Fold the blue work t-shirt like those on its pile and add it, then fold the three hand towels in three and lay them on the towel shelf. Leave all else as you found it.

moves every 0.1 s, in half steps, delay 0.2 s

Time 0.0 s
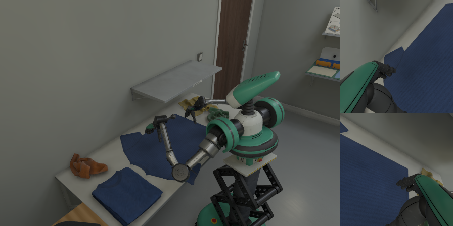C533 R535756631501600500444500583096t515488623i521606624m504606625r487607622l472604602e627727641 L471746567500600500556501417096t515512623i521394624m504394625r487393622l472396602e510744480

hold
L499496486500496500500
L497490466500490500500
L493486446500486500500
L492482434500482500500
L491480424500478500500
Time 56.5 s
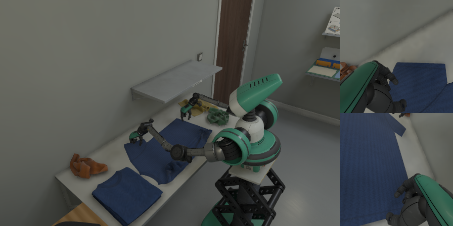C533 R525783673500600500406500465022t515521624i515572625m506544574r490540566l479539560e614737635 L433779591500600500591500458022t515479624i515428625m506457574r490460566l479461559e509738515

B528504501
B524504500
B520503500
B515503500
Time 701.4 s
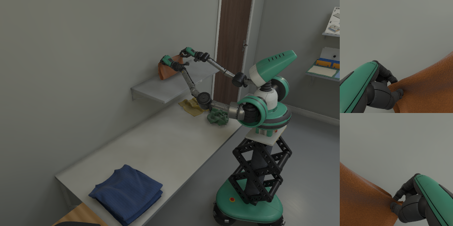C533 R520669753429553547456415530000t516543622i515560626m507545562r490543556l478542551e635704696 L481669706441553561537585462000t518457622i517439626m507455563r490457556l478458551e554697597

R485482513502500502500 L485482513
R489486509502500502500 L487484509502498502500
R494492505 L492488503502498502500
hold
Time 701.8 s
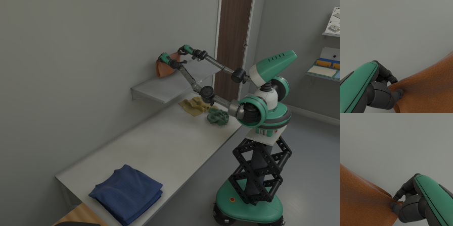C533 R516665756428551547458414529000t516543622i515560626m507545562r490543556l478542551e631692691 L478665710440551562535586463000t518457622i517439626m507455563r490457556l478458551e560689605

R500498500
hold
hold
hold
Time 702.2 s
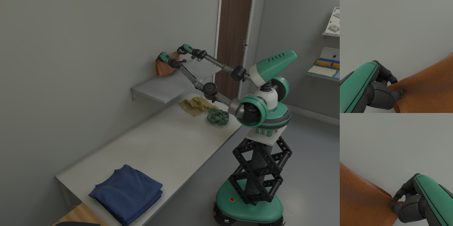C533 R515664756428550548458414528000t516543622i515560626m507545562r490543556l478542551e630688688 L477664710440550562535586464000t518457622i517439626m507455563r490457556l478458551e564685608

hold
hold
hold
hold
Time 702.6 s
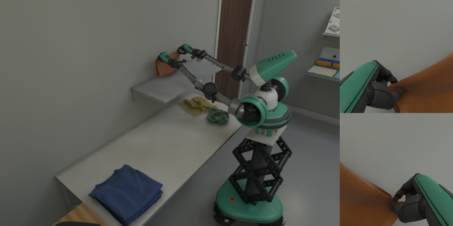C533 R515664756428550548458414528000t516543622i515560626m507545562r490543556l478542551e630688688 L477664710440550562535587464000t518457622i517439626m507455563r490457556l478458551e564685608

hold
hold
hold
hold
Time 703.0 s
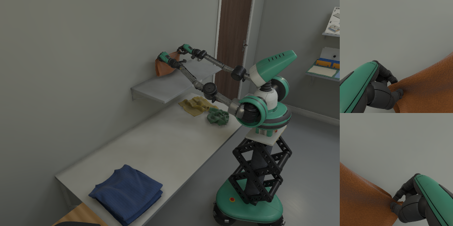C533 R515664756428550548458414528000t516543622i515560626m507545562r490543556l478542551e630688688 L477664710440550562535586464000t518457622i517439626m507455563r490457556l478458551e564685608

hold
hold
hold
hold
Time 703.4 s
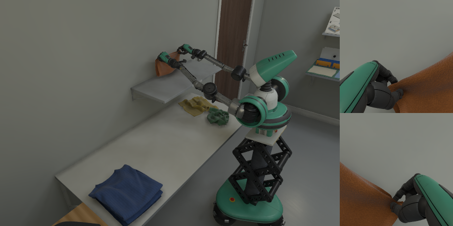C533 R515664756428550548458414528000t516543622i515560626m507545562r490543556l478542551e630688688 L477664710440550562535586464000t518457622i517439626m507455563r490457556l478458551e564685608

hold
hold
hold
hold
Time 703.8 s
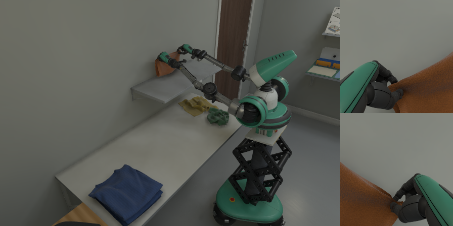C533 R515664756428550548458414528000t516543622i515560626m507545562r490543556l478542551e630688688 L477664710440550562535586464000t518457622i517439626m507455563r490457556l478458551e564685608

hold
R502508500502500502500 L502508500
R506516497 L506518497502500502500
R508526497500502502500 L506526495
R507526493500502502500 L507528493502500502500
R511528491502500504500 L511528491502500502500
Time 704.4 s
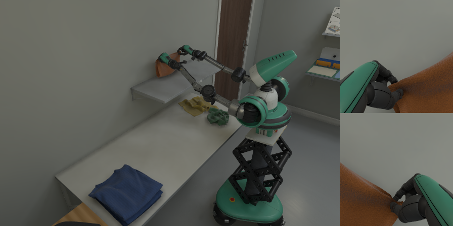C533 R516666756428549548459413527000t516543622i515560626m507545562r490543556l478542551e631692690 L477666710439549562534587464000t518457622i517439626m507455563r490457556l478458551e561689606

R515526489 L515528487
R517524486502500504500 L517524486502502502500
R519518484 L519518484504502504500
R524516482502500502500e525546516 L524514480e481538466
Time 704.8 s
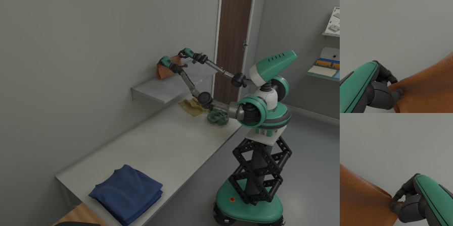C533 R518672754427548549461412527000t516543622i515560626m507545562r490543556l478542551e634704694 L479672708439548563534588465000t518457622i517439626m507455563r490457556l478458551e556699600

R530510477502500502500 L530512475502500502500e481534462
R534508471 L536510471502500502500
R537508469500500504500 L537510469502500502500
R539508468502500504500 L537508469502500502500
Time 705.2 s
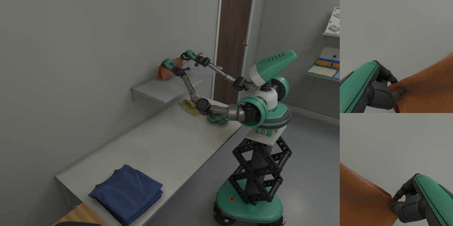C533 R523675750426546550462411526000t516543622i515560626m507545562r490543556l478542551e639715697 L485675704438546564532589467000t518457622i517439626m507455563r490457556l478458551e552707593

R537510469 L538510471
R534514473498500498500 L536516473498500498500
R532520473495500494500 L532520473496500496500i505530486
R530524475495500492500 L530524475493500495500
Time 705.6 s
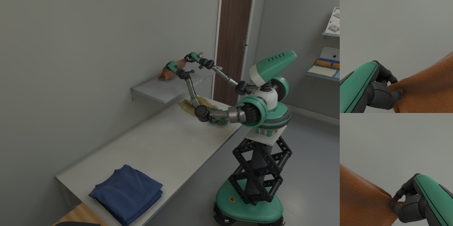C533 R532678743426545550463411525000t516543622i515560626m507545562r490543556l478542551e646727698 L493678696438545564531589468000t518457622i517439626m507455563r490457556l478458551e550716583

R528528475495500490500 L528528475491500493500i505530486
R526530478493500491500 L526530478491500493500e493506468
R526530480493500491500 L526532478493500493500
R526528480493500491500 L526528480491500491500
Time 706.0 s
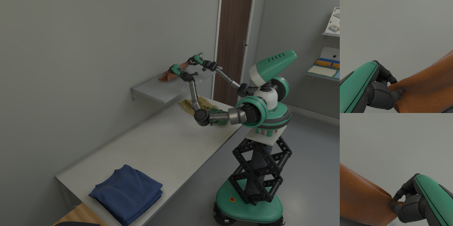C533 R537683738428550549459413528000t516543622i515560626m507545562r490543556l478542551e649731699 L499683692439550562535587464000t517457622i515439626m507455563r490457556l478458551e549718578

R524526480493500489500e523510508 L524526480489500491500
R522524480493498489500e521506508 L522524480489500491500
R520524482493500489500e519506506 L522526482491500491500
R521522484493500491500 L521524484491500491500
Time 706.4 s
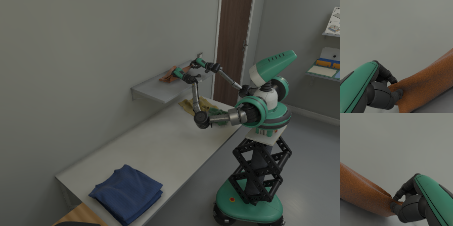C533 R542690734432557546452418532000t516543622i516560626m507545562r490543556l478542551e654735700 L504690687442557558540582459000t517457622i516439626m507455563r490457556l478458551e548720573

R519522484493500491500 L519522484491500493500
R517520486493500493500 L515518487493500493500
R515518489495500492500 L515518487493500493500
R513514491495500492500 L513514489493500495500
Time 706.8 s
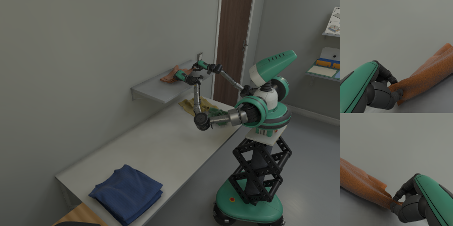C533 R547696730437565542447424536000t516542623i516560626m507545562r490543556l478542551e658737700 L508695684447565554545576454000t517457623i516439626m507455563r490457556l478458551e548720569

R509512491495500494500 L511512491496500496500
R506506495
R504502498 L502502498
hold
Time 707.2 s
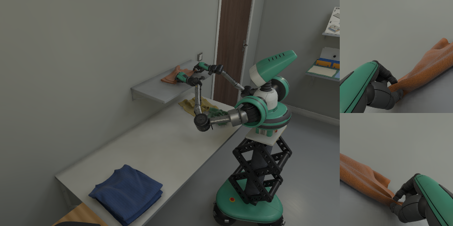C533 R549698728439568541444427538000t516542623i516560625m507545562r490543556l478542551e659738700 L511698682448568552547574451000t517458623i516440626m507455563r490457556l478458551e548721567

R500500500500500498500
hold
hold
R507500493 L507500493498500498500
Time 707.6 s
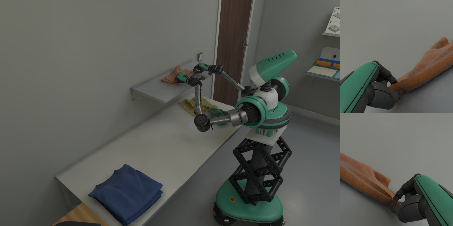C533 R549699728439568541443427538000t516542623i516559625m507545562r490543556l478542551e659737701 L511698682448568552547574451000t517458623i516440626m507455563r490457556l478458551e548721567

R515500489498500498500 L515500489498500496500
R522500482498500496500 L520500482498500496500
R526498478498500496500 L526500478496500496500
R528500475497500494500 L530500475496500496500
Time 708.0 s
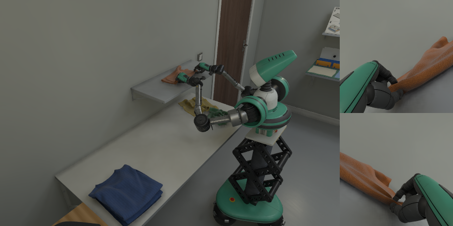C533 R551699727440569540443428539000t516542623i516559625m507545562r490543556l478542551e660738701 L512698680450569552548572451000t517458623i516440626m507455563r490457556l478458551e547721566

R530500475495500494500 L530500475496500496500e496492480
R530500477495500494500 L528502475496500496500
R528500477495500494500 L526502478495500494500
R522500482 L522500482496500496500
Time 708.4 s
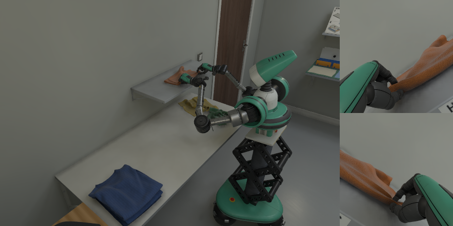C533 R557699722442572539440431540000t516542623i516559625m507545562r490543556l478542551e662739701 L518699675451572550550570449000t517458623i516440626m507455563r490457556l478458551e547721563

R519500484498500496500 L519500484496500496500
Rt502523489 L511500491
R504500498
hold
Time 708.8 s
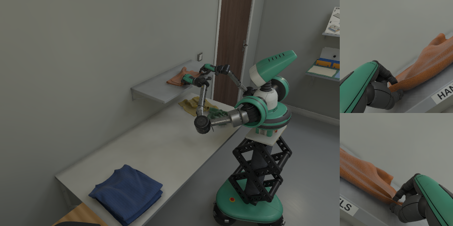C533 R561699718444574537438433542000t516542623i516559625m507545562r490543556l478542551e664740701 L523699672453574548552567447000t517458623i516440626m507455563r490457556l478458551e547720560

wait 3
R502498500t502522489i505473487 L500498498
R502496500t501514494i504481492m500500502r500499502l500499501 L502496498t500487494i504520492m500500502r500501502l500501501
R504494498t500496500i501497498m500499507r500499504l501499503 L502494496t499504499i501504497m499501507r500502506l501502505
R504492498t498484501i498509500r500498508l501497506 L504494496t497516501i498493499m499500508r500502509l500501506
R506492497t497483501i497511500m500498508r500499505l501498507 L504494496t496518502i497490500l501502507
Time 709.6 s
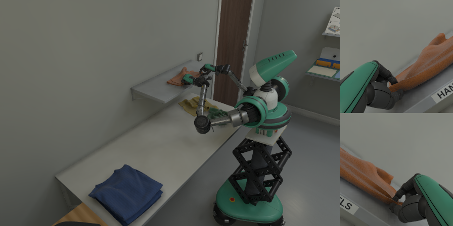C533 R562699718445575537438433542000t517542623i517559625m507545563r490542556l478542551e664740701 L523699671453574548552567447000t518458623i517440626m507455563r490457556l478458551e547720560

R506494497t498485501i498511501 L504492496t497516502i498490501m500499504r500501504
R504496498i499504500r500500502 L502494496t498509501i499495500r500500502
R502498498t499492501m500501502r500500502l500500501 L502498498t499507501i500499500m500500502l500500501
Rt499492501r500500502l500500501 Li500501500r500500501
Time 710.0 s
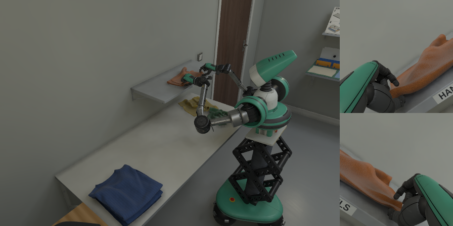C533 R563698717445574537438433542012t516528624i515569625m507543572r490541563l479539558e663739702 L524697670453574548552567447014t516472624i515431625m506455571r490460565l479461559e547719560

R500500500r500500502 L500500500t499506500m500501501
Rt499493501 Lm500501501
Rt499493501
Lt499505501
R502502498 L502500498m500500501
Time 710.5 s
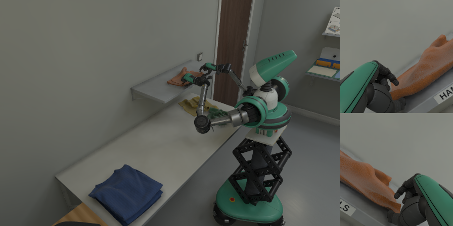C533 R563697717444574537438433542017t515525624i515570625m507544574r490540566l479539560e663739702 L524697670453574548552567447018t515476624i515430626m506456573r490460566l478461560e547719560

R513500489 L513498489
R524498482498500498500 L522496480498500498500
R530494477498500496500 L530492473
R530488477497500494500 L528486475496500496500t500503501
R519478488493500491500t500496501 L515478485491500491500t501499500
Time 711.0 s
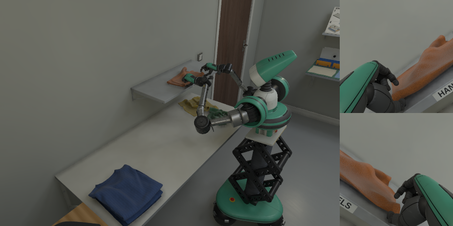C533 R566697715445575537438434542018t515523624i515570625m507544574r490540566l479539560e664740702 L526697668454575547552566446019t514477624i515430626m506456574r490460566l478461560e547719558

R504466502489500485500t500502500 L502466498485500485500t501496500
R493454511486500479500t501505500 L493454509480500482500
R489446515484500475500 L487446515480500482500
R485446517482500476500 L486446519478500480500e497438560
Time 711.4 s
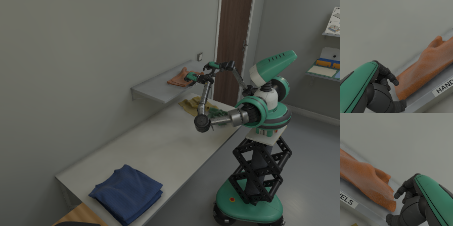C533 R570693713450580533434440545023t514519625i515570625m507544574r490540566l479539560e661735703 L530693664458580543556560443020t515478625i515430626m506456574r490460566l478461560e546715560

R484454520482500476500 L484454522478500480500
R478472522484500477500 L480472524480500480500
R474488526486500479500 L474490528482500481500
R467498533488500481500 L465498533485500485500
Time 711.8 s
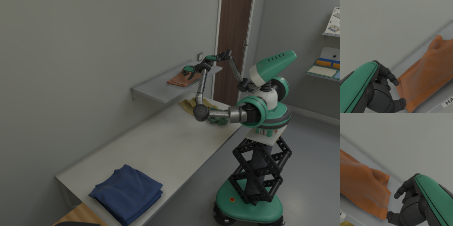C533 R567683716465591523425459551018t515523625i515570625m507544574r490540566l479539560e649719704 L527683668471591529563541435018t515476625i515430626m506456574r490460566l478461560e545703573

R461500540488500481500 L459498538485500485500
R456502542488500483500 L456500542487500487500
R452502542491500485500e481432488 L454500544487500487500
R452502542493500487500e489428487 L452502544489500489500
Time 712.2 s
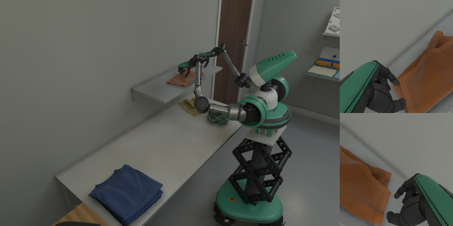C533 R561682722480597513419476554018t515524625i515570625m507544574r490540566l479539560e643708702 L521682674483597517567524430018t515476625i515430626m506456574r490460566l478461560e548696583

R456502542493500489500 L456500542491500491500
R461504538493500493500 L461502538491498493500
R468504529495500494500 L466502529493498495500
R481502518 L479502516
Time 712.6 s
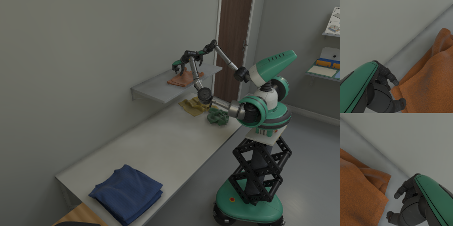C533 R552683731491599506417489555018t515524625i515570625m507544574r490540566l479539560e638692698 L512682683493599508569511428018t515476625i515430626m506456574r490460566l478461560e555686596

L492500505500500502500
hold
R500498498500500500500
hold
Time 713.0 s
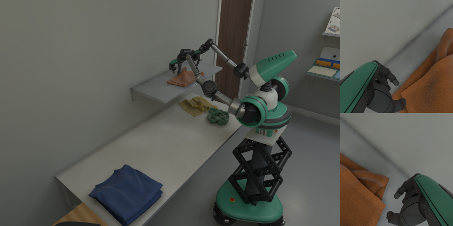C533 R548683735494600504417493556018t515524625i515570625m507544574r490540566l479539560e635684693 L508683687496600505569506428018t515476625i515430626m506456574r490460566l478461560e562679603

hold
R498504502t500498499i500502500 L496504502t500502500i500498500
R496510502t500497499i500503500 L494510503t500504500i500496500
R494518503500500498500t500497500i500503500 L492516503i500497500
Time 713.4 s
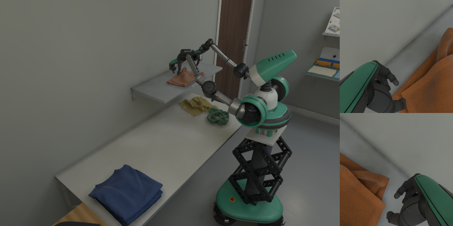C533 R548683735494600503417493556018t515524625i515570625m507544574r490540566l479539560e635684693 L508683687495600505569507428018t515476625i515430626m506456574r490460566l478461560e561679603

R494522503 L490518503
R494524503 L488520503
R494526503498500498500 L488524505
R494528503 L490526505
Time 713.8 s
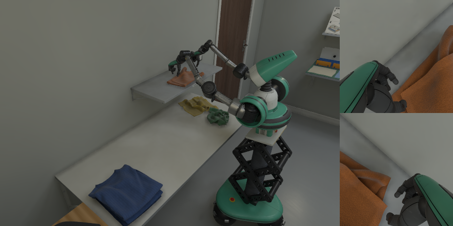C533 R547686735495600503417494556023t515521624i515573625m507544574r490540566l479539560e635685693 L506686687495600505569507428023t515480625i515427626m506456574r490460566l478461560e561681603

R494528503 L492528505
R496530502500500498500 L492528503
R496530502 L494528505
R498528502 L494528505
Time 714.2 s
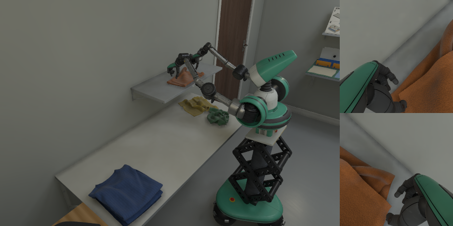C533 R545692736496600502417495556023t515520625i515573625m507544574r490540566l479539560e634688694 L504691688495600505569507428023t515480625i515427626m506456574r490460566l478461560e560683603

R498528502 L496526502
R500524502 L498526502
R500524500 L500524502
R500526502 L498522502
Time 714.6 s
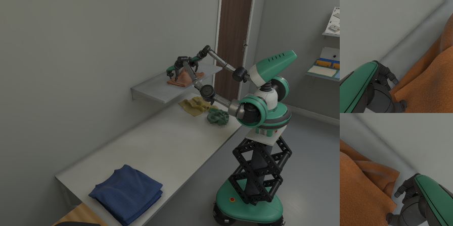C533 R545698736497600502417496555023t515520625i515573625m507544574r490540566l479539560e635693695 L502697689495600505569507428024t515480625i515427626m506456574r490460566l478461560e559687603

R496530504 L494526503t501500500
Rt501496500 L492526505t502502500
Rt501495501
R493528509t502493501 Lt503505501
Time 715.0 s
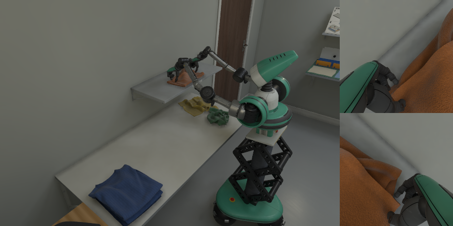C533 R545699736496600503417495555019t514524624i515573625m507544574r490540566l479539560e635695695 L503699689494600505569508428020t514477624i515427626m506456574r490460566l478461560e558689602

Rt502493502
Rt502492502 Lt503506502
R493526509t502491502 L491522507
R495522508t503490502 L491516507t504507502
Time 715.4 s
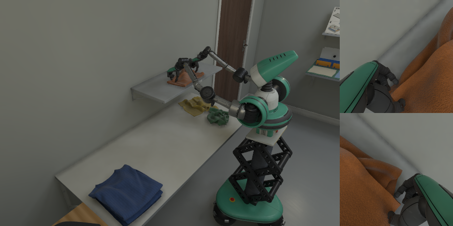C533 R545699736496600502417496555019t514524623i515573625m507544574r490540566l479539560e635695695 L503699689495600505569507428020t514477623i515427626m506456574r490460566l478461560e558689602

R495514507 L492508505
R496508504t503489502 L494502505t504508501
R498504502 L498498502
Rt502491502 L500498500
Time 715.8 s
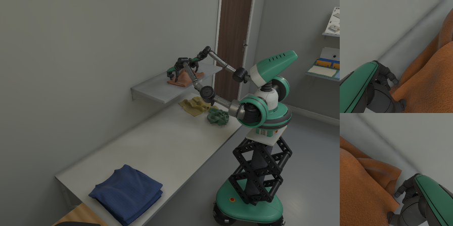C533 R545699736497600502417496555022t515521624i515573625m507544574r490540566l479539560e635694695 L503698689495600505569507428023t515479624i515427626m506456574r490460566l478461560e559688602

hold
hold
R500508502t500497500 Lt500501501
R500508502t499504499i500497500 Lt498498500i499503500
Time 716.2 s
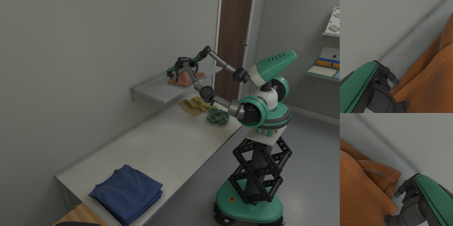C533 R545699736497600502417496555028t517516626i515573625m507544574r490540566l479539560e635694695 L503698689495600505569507428026t518483625i515427626m506456574r490460566l478461560e558688602

Rt499509499i500495500 L500502502t498494500i500505500
R502508500t499507499 L500502500t498493499i500506500
Rt499507499i500495500 L500502500t498494500i500506500
R500506502t499506500i500495500 L500502498t499494500i500506500
R500506502i500495500 Li500506500
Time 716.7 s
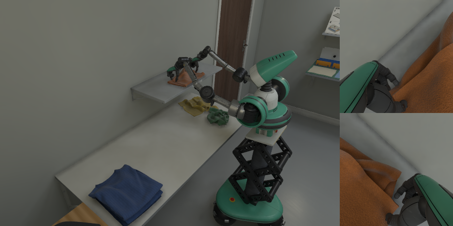C533 R546699736497600502417496556021t516521625i515569625m507544574r490540566l479539560e635695695 L503698689495600505569507428020t516479625i515431626m506456574r490460566l478461560e558689602

R502506500t500504500i500495500 L500502500t500494500i501506500
R502506500t500505500i500495500 L502502500t500494500i501506500
R502506500t500505500i500495500 L502502500t500494500i501506500
Rt500505500i501495500 L500502500t500493500i500506500
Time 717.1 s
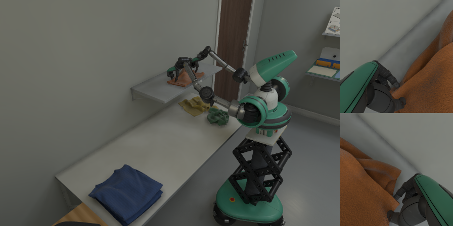C533 R546699735497600502417496555012t515527625i515563625m507544574r490540566l479539560e636696696 L504698688495600505569507428010t515472625i516439626m506456574r490460566l478461560e558689601

R500506500t500505500i501495500 L500502500t500493499i500506499
R502506500t500506500i500495500 L500502498t500492499i501507499
Rt500505500i500495500 L500502498t500492499i501507499
R502506502t501506500i501494500 L500502498i501507498
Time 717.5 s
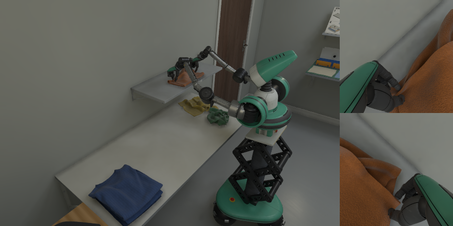C533 R546699735497600502417496555005t515531625i516558626m507544574r490540566l479539560e636696696 L504698688495600505569507428003t515468625i516443626m506456574r490460566l478461560e557690601

R502506502t500506500i501494499 L502502500t500496499i501506499
R502506500t500506499i501493498 L502504500t501487496i502514495m500500498r500500499l501500499
Rt500503499i500497499 L502504500t502479492i504523491m500500497r500500497l501500497
Rt501512496i502487496m500500499r500500499l500500499 L500502500t503474489i505528488m500500497
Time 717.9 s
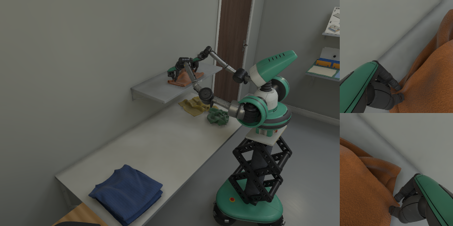C533 R547699735496600502417496555000t515536625i517553626m507544574r490540566l479539560e636697697 L504698687495600505569507428000t515465625i516444627m506456574r490460566l478461560e557691600

Rt502520493i504479492m500500497r500500497l501500497 L500502500i505527488m500500497r500500497l501500497
Rt503525490i505474488 Lm500500497r500500497l501499497
Rm500500497r500500497 Lm500500497
Rm500500497r500500497l501500497 Lm500500497r500500497l500500498
